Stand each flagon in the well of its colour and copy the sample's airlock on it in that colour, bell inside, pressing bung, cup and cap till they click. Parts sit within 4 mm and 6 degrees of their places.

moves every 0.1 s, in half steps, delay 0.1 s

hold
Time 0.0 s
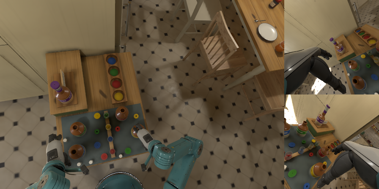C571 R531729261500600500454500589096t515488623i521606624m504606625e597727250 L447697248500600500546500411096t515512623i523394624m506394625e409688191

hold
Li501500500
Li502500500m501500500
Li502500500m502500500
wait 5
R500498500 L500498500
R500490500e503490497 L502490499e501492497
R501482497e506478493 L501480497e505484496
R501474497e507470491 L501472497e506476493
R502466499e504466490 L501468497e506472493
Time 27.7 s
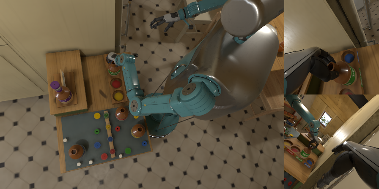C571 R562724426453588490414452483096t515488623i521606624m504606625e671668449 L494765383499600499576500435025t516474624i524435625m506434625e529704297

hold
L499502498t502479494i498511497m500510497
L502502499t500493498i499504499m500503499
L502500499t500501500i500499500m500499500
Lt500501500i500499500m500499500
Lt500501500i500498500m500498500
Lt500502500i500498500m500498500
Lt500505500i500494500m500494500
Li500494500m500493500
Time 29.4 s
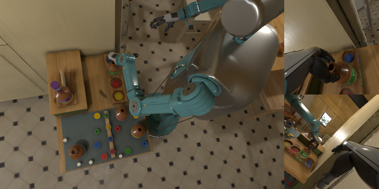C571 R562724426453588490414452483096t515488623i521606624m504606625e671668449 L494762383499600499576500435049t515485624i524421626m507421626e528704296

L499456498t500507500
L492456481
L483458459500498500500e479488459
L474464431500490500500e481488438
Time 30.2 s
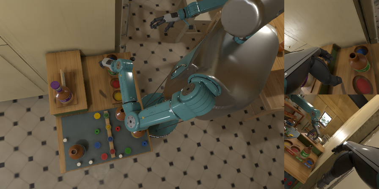C571 R562724426453588490414452483096t515488623i521606624m504606625e671668449 L485748358499600499586501448062t515492624i524415626m507415625e523700274

L461488393500466500500e506480429
L462490395500464500500
L462492395500462500500
L462494397500460500500
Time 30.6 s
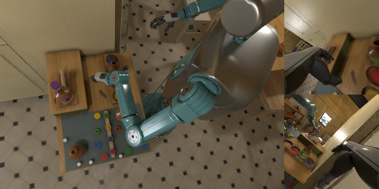C571 R562724426453588490414452483096t515488623i521606624m504606625e671668449 L478745339499600499595501469062t515492624i524415626m507415625e525697263

L463494398500460500500
L466496400499462498500
L465498402500462500500e504472457
L465498402498462501500
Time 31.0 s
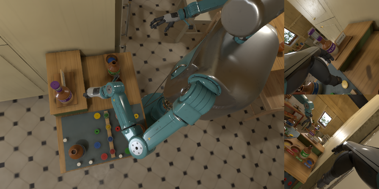C571 R562724426453588490414452483096t515488623i521606624m504606625e671668449 L469744315500600500600500501062t515492624i524415626m507415625e527690249

L465498402498462501500
L466500400500462500500
L465502398500460500500
L462502395500462500500
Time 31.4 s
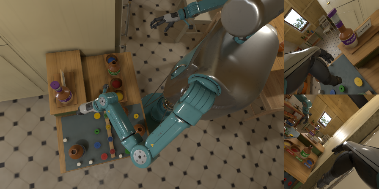C571 R562724426453588490414452483096t515488623i521606624m504606625e671668449 L463744296500600500597500525062t515492624i524415626m507415625e528686244

L462502395500462500500e501474476
L461504393500464500500
L461506393498466501500
L463512392498470501500
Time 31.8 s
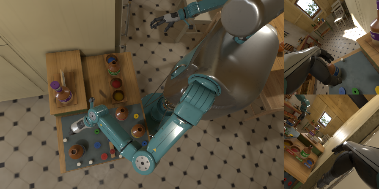C571 R562724426453588490414452483096t515488623i521606624m504606625e671668449 L454745274500600500587500550062t515492624i524415626m507415625e529681238

L463514394500474500500
L466520401500478500500
L469526413498484501500
L478532440498492501500
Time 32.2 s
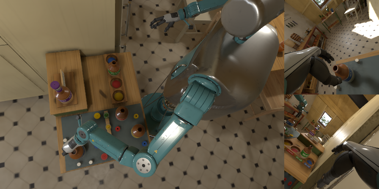C571 R562724426453588490414452483096t515488623i521606624m504606625e671668449 L446748253500600500576499565062t515492624i524415626m507415625e529680237

L489530468
L495518489
hold
L500500500
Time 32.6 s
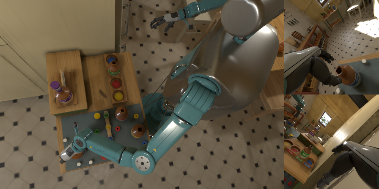C571 R562724426453588490414452483096t515488623i521606624m504606625e671668449 L444753246500600500575500566062t515492624i524415626m507415625e528681239

hold
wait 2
L500524500t500493500i500505500m500506500
L500546500502498499500t500487500i500510500m500511500
L499558503t500487500i500511500m500512500
